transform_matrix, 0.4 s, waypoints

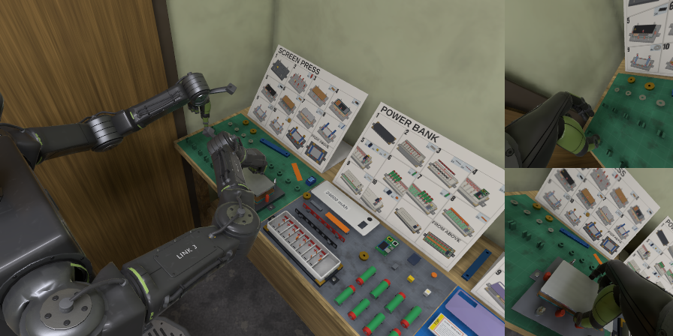R 611 71 63, 2 0 -100, 100 -5 2, 47, tips 15 5 124, 15 89 125, 6 45 63, -10 42 56, -22 42 51. L 624 321 133, 0 0 -100, -54 -84 0, 34, tips 15 -22 124, 24 -71 125, 6 -71 125, -10 -40 66, -21 -39 60. Base. Camera 116 -487 862, 47 52 -72, 75 -66 1
right matrix: 0.047 0.999 0.015 0.611 0.999 -0.048 0.003 0.071 0.003 0.015 -1.000 0.063; gripper: 0.047; thumb: 0.015 0.005 0.124; index: 0.015 0.089 0.125; middle: 0.006 0.045 0.063; ring: -0.010 0.042 0.056; little: -0.022 0.042 0.051
left matrix: 0.842 -0.540 0.001 0.624 -0.540 -0.842 -0.003 0.321 0.003 0.002 -1.000 0.133; gripper: 0.034; thumb: 0.015 -0.022 0.124; index: 0.024 -0.071 0.125; middle: 0.006 -0.071 0.125; ring: -0.010 -0.040 0.066; little: -0.021 -0.039 0.060
base: 0.000 0.000 0.000

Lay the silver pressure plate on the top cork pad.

right matrix: 0.047 0.999 0.016 0.611 0.999 -0.047 0.003 0.071 0.004 0.016 -1.000 0.061; gripper: 0.031; thumb: 0.016 0.020 0.124; index: 0.016 0.076 0.125; middle: 0.006 0.044 0.063; ring: -0.011 0.043 0.056; little: -0.021 0.041 0.051
left matrix: 0.842 -0.540 0.001 0.624 -0.540 -0.842 -0.003 0.322 0.003 0.001 -1.000 0.132; index: 0.024 -0.072 0.126
base: 0.001 0.000 0.000
